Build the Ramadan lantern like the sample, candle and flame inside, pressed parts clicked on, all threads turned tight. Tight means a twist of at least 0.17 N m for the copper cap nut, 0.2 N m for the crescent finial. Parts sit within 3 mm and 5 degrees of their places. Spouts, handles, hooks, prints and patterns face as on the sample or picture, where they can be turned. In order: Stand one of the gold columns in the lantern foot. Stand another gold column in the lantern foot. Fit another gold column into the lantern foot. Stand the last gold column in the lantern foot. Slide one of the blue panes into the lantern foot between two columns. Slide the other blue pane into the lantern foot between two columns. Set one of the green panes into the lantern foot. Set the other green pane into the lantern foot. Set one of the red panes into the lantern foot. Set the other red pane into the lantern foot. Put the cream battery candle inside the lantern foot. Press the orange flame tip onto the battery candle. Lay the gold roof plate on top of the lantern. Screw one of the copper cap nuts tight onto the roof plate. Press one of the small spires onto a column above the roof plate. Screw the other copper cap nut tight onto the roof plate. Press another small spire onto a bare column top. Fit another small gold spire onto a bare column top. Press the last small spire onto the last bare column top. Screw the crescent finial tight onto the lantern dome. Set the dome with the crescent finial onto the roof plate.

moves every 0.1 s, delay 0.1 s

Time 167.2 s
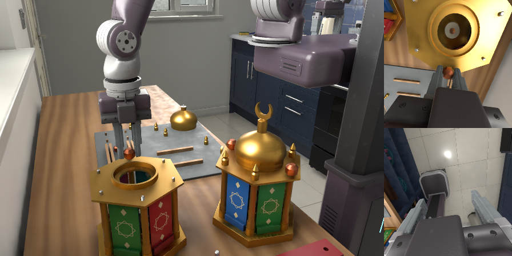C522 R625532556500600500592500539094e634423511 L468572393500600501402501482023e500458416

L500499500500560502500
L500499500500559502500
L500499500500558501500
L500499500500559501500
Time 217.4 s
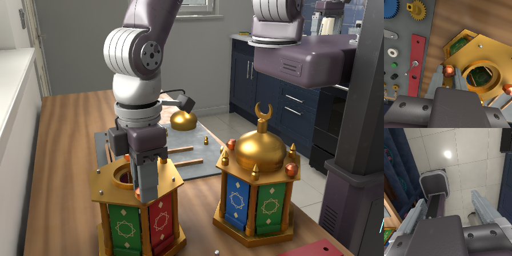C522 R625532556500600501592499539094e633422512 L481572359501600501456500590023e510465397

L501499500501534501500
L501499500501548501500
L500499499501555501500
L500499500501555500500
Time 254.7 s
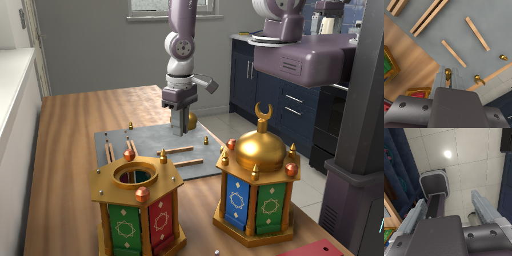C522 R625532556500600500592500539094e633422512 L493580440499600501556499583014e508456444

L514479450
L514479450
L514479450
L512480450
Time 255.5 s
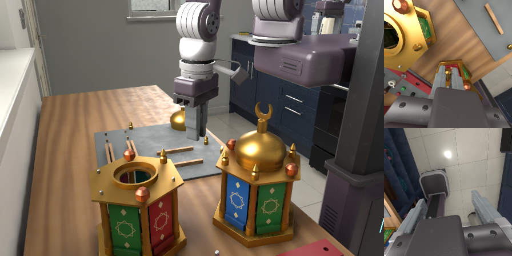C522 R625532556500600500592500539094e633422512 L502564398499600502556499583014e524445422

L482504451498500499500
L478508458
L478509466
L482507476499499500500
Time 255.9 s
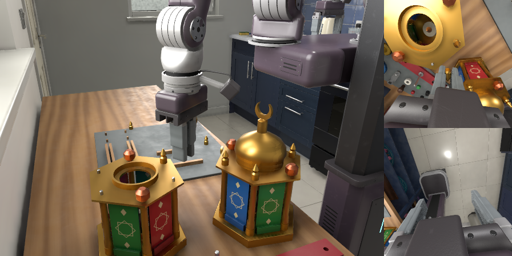C522 R625532556500600500592500539094e633422512 L495566379500600501556499583014e520451411

L488504485
L494501492499500500500
L498500497
hold
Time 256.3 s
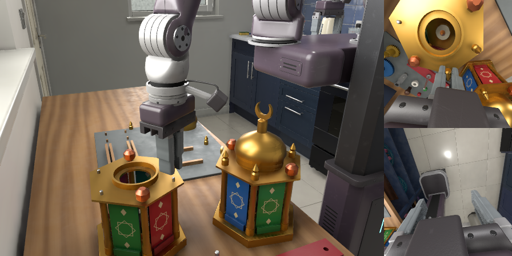C522 R625532556500600500592500539094e633422512 L491568373501600500555499583014e517456407

hold
hold
hold
L501499501
L501499502
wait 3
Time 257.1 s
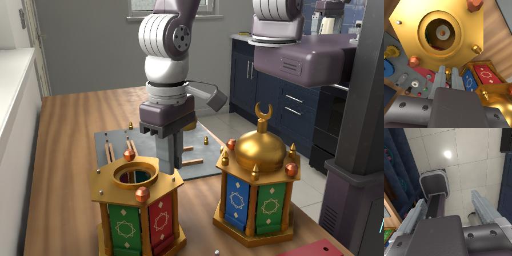C522 R625532556500600501592500539094e633422512 L491568373501600500555500583014e516457407

L503503500
L505507499
L504508499
L502506500
L501506501
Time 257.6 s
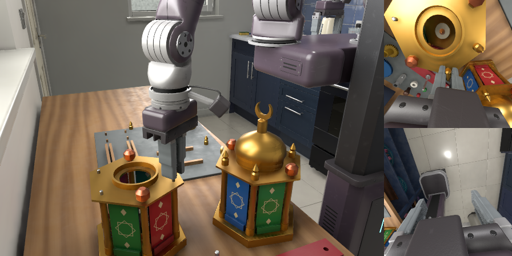C522 R625532556500600500592500539094e633422512 L492571372501600500555499583014e517458406

L501508501
L500509501
L500510501
L501514501
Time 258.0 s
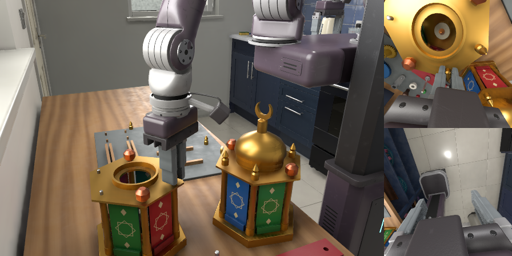C522 R625532556500600500592500539094e633422512 L492573372501600500555500583014e516460405

L501517501
L501518501
hold
hold
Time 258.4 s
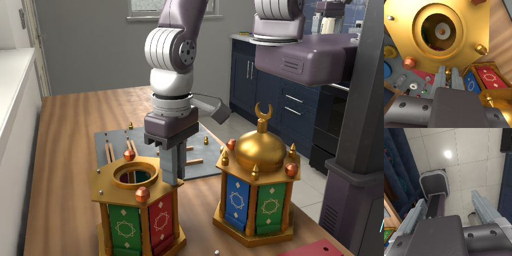C522 R626532557500600500592500539094e633422513 L492573372500600499555501583014e516461405

L501515501
L501508501
L501500501
L501498501
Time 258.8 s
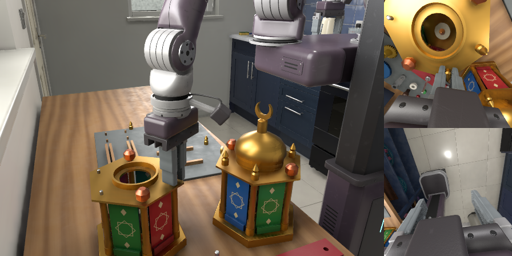C522 R626532557500600500592500539094e633422512 L492574372500600499555501583014e516461405

hold
hold
hold
L501498501500500500510
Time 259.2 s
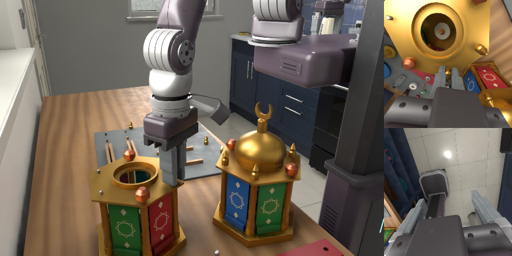C522 R625532556500600501592499539094e633422512 L492574372500600500555500583014e516460405

L501498501500500500509
hold
hold
L500499501
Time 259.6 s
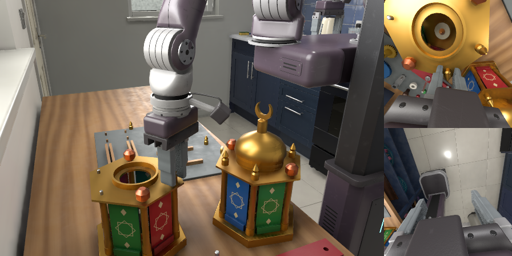C522 R625532556500600501592500539094e633422512 L492573372500600500555500583023e516460405

L500494501
L501488501
L501477501500499500500
L500467502500498500500
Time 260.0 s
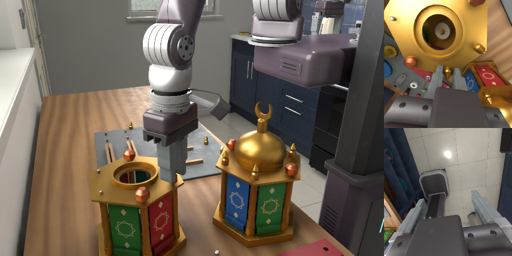C522 R625532556500600501592499539094e633422512 L492571373500600500555500583023e517458406

L498462510500495500500
L495463521501492501500
L491481536501491500500
L488502548501491500500
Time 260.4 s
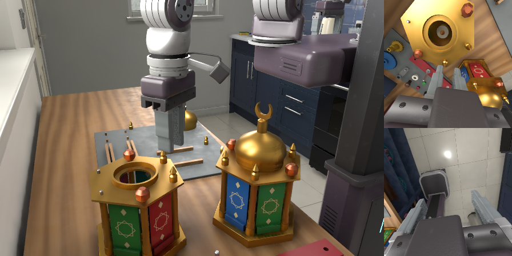C522 R625532556500600501592499539094e633422512 L491556377500600500549501587023e520447413

L486512555500491500500
L486513555500491500500
L486512555501491500500
L486512555502492501500
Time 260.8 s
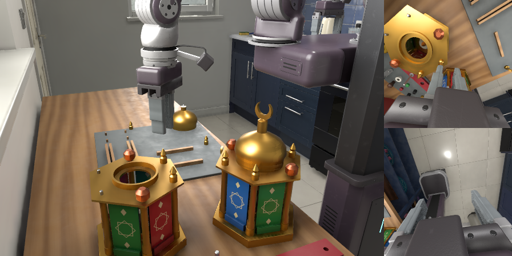C522 R625532556500600501592499539094e633422512 L485558395500600499539501592023e516445424

L486513556501492501500
L486513555501491501500
L486513556501491501500
L487513555501492500500
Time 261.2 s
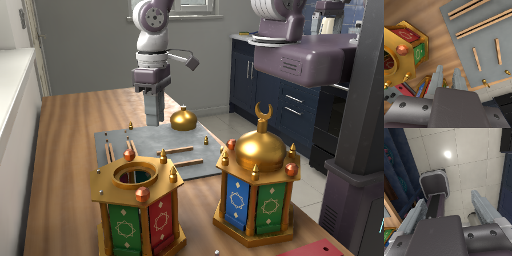C522 R625532556500600501592499539094e633422512 L478564421500600499525501597023e510447435

L486513555502492500500
L486513555502491501500
L486512555501491501500
L487512555501492501500
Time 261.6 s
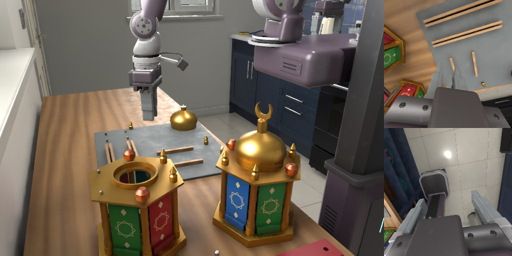C522 R625532556500600500592499539094e633422512 L471570444500600499513501599023e503451447

L487512555502492501500
L487512555502491501500
L486513555501491500500
L486513555501492500500
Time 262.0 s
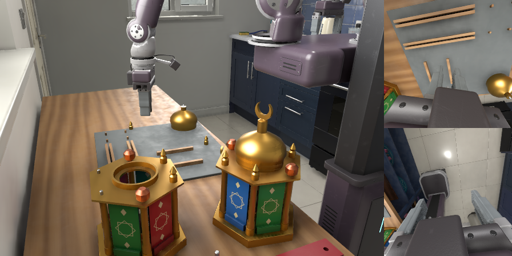C522 R625532556500600500592500539094e633422512 L465575467500600499500501600023e498457461

L487512554502492501500
L487512554502491501500
L486514554501491500500
L484517551501491500500
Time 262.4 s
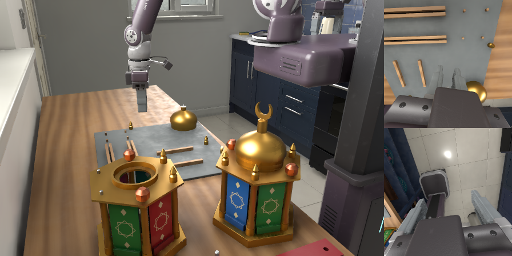C522 R625532556500600500592500539094e633422512 L459580487500600499489501599023e494466475

L480522548501491501500
L477525541501491501500
L477526532501492501500
L480523522502494501500
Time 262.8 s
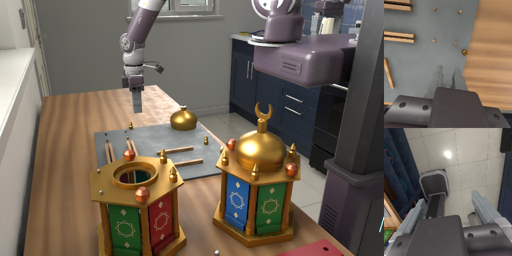C522 R625532556500600500592500539094e633422512 L449590510501600499474502597023e490482487

L486518513502496501500
L491511507501498501500
L496505503
hold
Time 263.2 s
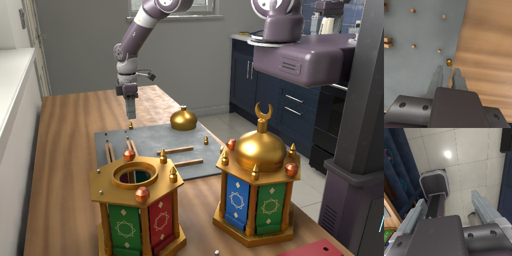C522 R625532556500600500592500539094e633422512 L442598516501600499468501595023e487495490

hold
hold
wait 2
L501499498
hold
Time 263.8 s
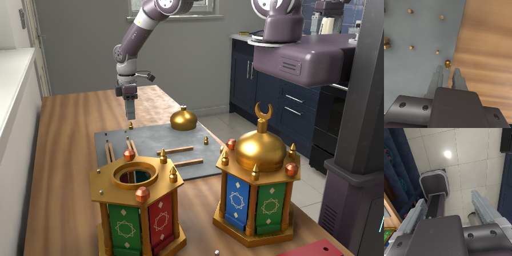C522 R625532556500600500592500539094e633422512 L442599517500600500468500595023e487496490

hold
hold
L500503500500499500506
L500508500
L501515499
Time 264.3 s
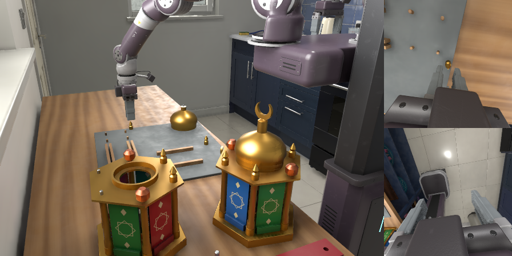C522 R625532556500600500592500539094e633422512 L442599516500600500468500595029e487497490

L501519499
L501518500
L501512500
hold
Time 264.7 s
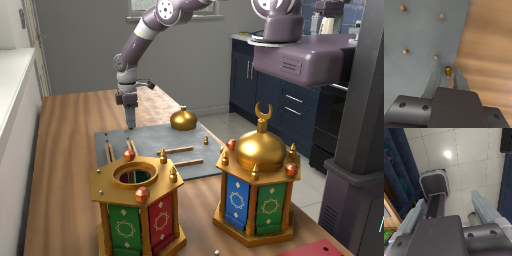C522 R625532556500600500592500539094e633422512 L442607516501600500467501595029e487504490

L501500499
L501499499
hold
L501499499500500500471
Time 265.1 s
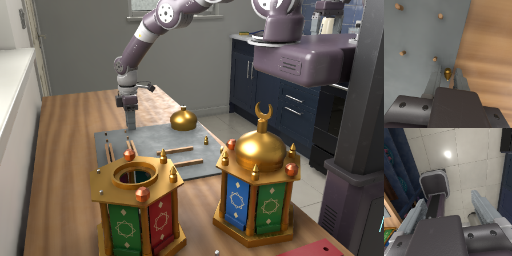C522 R625532556500600500592500539094e633422512 L442608516500600500467500595029e487506490

hold
hold
hold
L501498500
L501494499
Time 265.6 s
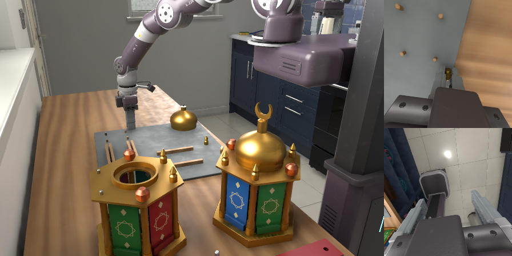C522 R625532556500600500592500539094e633422512 L442608516500600500467500595014e487506490

L501489495
L502484484
L503480473
L504475463500500500500
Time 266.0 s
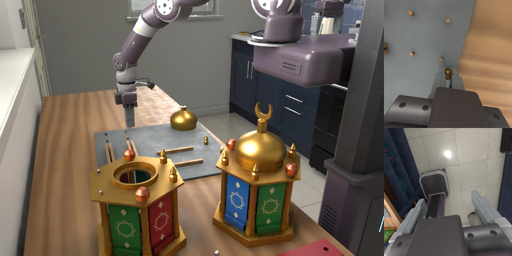C522 R625532556500600500592500539094e633422512 L442605513500600500467500595014e486500488

L504472456
Re500501501 L504470453e502465473
L505470452
L505470451
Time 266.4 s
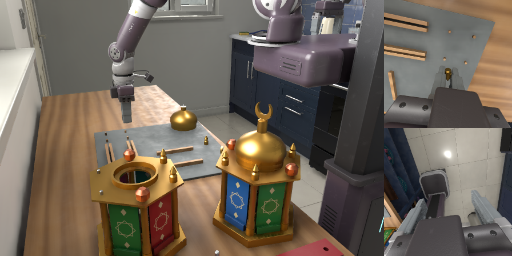C522 R625532556500600500592500539094e633422512 L444592494499600501468499595014e486484478

L504469451
L504469451
L505470451
L505470451
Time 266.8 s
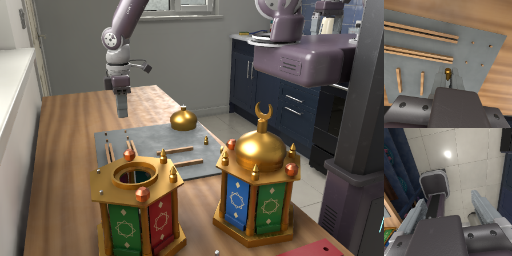C522 R625532556500600500592500539094e633422512 L445581476499600501467499595014e489470465

L505471451
L505474450
L504478447
L504483445499499500500
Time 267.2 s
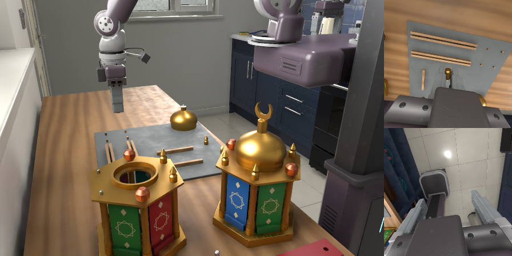C522 R625532556500600500592500539094e633422512 L448568452500600501467499595014e493459453

L505488445
L505493444
L505496442
L505498443
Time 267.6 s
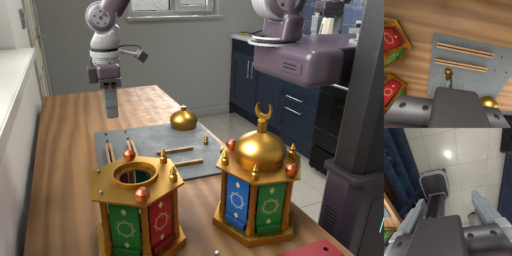C522 R625532556500600500592500539094e633422512 L450564429500600501467499594014e496456440

L505499442
L504499443
L505499443
L505499443
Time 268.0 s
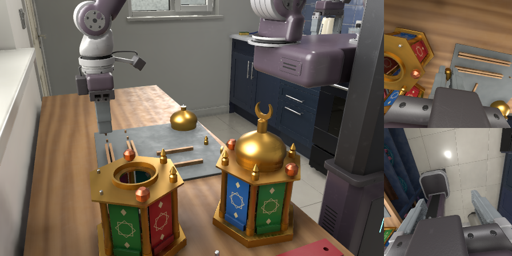C522 R625532556500600500592500539094e633422512 L452564405500600501467499594014e497458427

L505500445
L505501452
L504504462
L502507478499500499500
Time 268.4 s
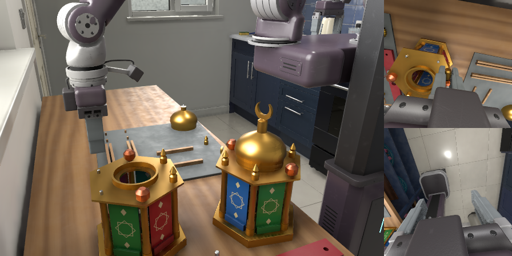C522 R625532556500600500592500539094e633422512 L454565383500600501467499594014e498463415

L501509491
L500506498
hold
hold
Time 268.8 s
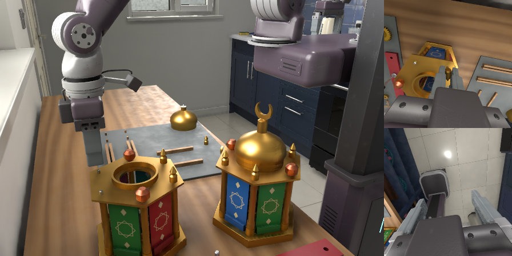C522 R625532556500600500592500539094e633422512 L454568379501600501467500594014e497467411

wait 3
L501499501
hold
hold
L501498501
hold
L501500501
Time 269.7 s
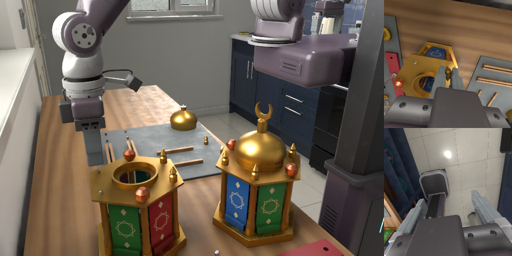C522 R625532556500600500592500539094e633422512 L454568379501600501467500594014e497467411

L503504501
L504507501
L503507500
L501506500
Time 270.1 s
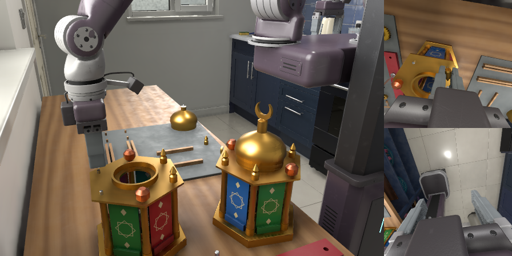C522 R625532556500600500592500539094e633422512 L455570379501600501467500594014e497468411

L501507500
L501509501
L501510501
L501511501
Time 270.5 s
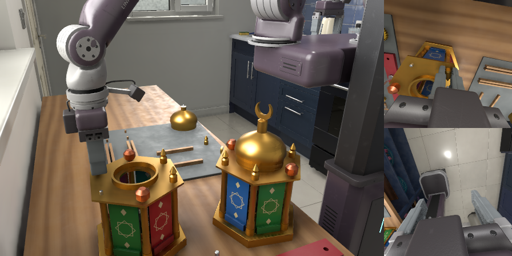C522 R625532556500600500592500539094e633422512 L455573379501600501467500594014e497470410

L501516501
L501520501
hold
L501521501
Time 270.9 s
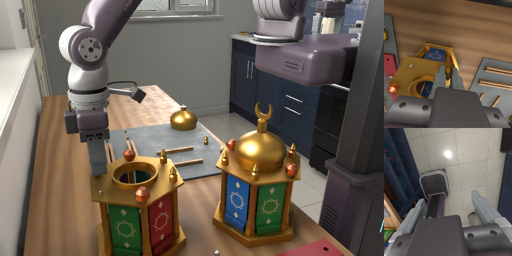C522 R626532557500600500592500539094e633422513 L455573379499600500467500594014e496471410

hold
L501518501
L501508501
L501499501
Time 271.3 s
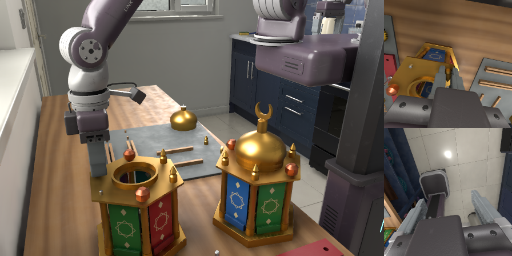C522 R626532557500600500592500539094e633422512 L455574379499600500467500594014e496472410

L501497501
hold
L501496501
hold
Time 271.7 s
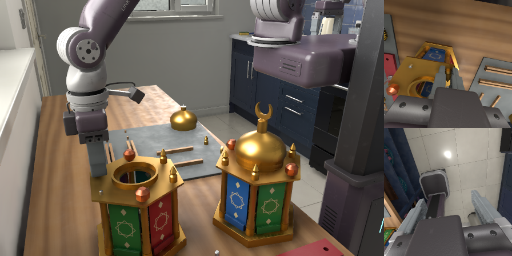C522 R625532556500600501592499539094e633422512 L455574379501600501467500594014e497470410

L501498501
hold
hold
hold
L501499501
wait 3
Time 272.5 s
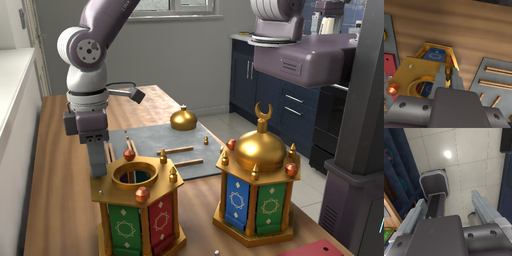C522 R625532556500600500592500539094e633422512 L455574379500600500467500594014e496470410

L501499501500500500515
hold
hold
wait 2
L501495500
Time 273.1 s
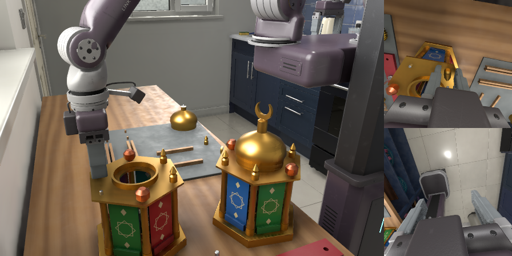C522 R625532556500600500592500539094e633422512 L455574379501600500467500594029e496470410

L501489501
L501480501
L501471501
L507472512
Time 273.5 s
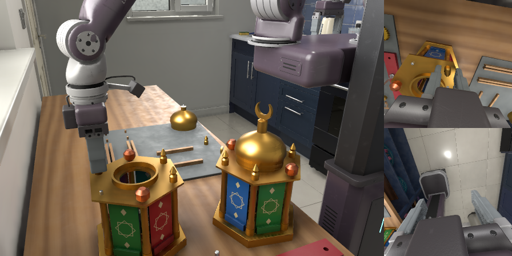C522 R625532556500600501592499539094e633422512 L455569379500600500467500594029e497467411

L517482529500499500500
L524492543
L527497548500500500500
L528499549
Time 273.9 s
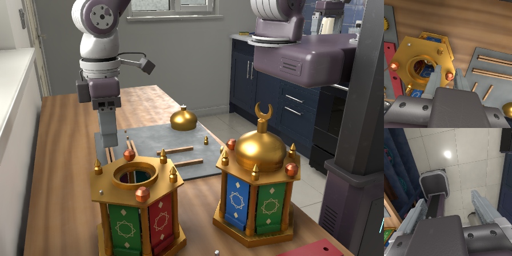C522 R625532556500600501592499539094e633422512 L461561390500600500466500594029e502456418

L528500549
L528500549
R501500500 L528500549
L528503549
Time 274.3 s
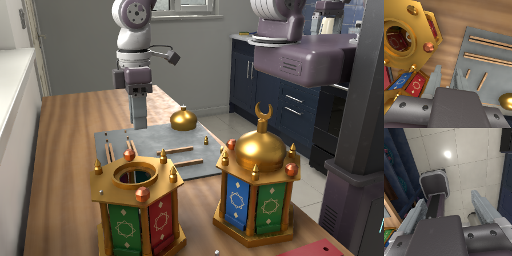C522 R625532556500600501592499539094e633422512 L472561411500600499466501594029e508448430

L528507548
L527512549501499500500
L526517547
L526522545
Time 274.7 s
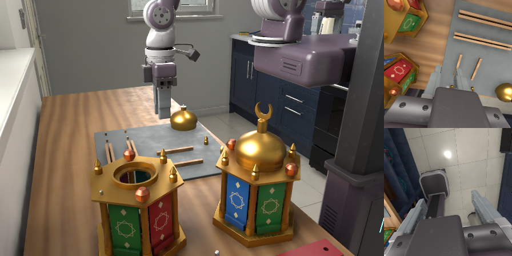C522 R625532556500600501592499539094e633422512 L483564432500600499466501594029e513444440

L525526544
L525528543
Re500499500 L524529542e498523528
Re500499501 L524530542502500500500e506527530
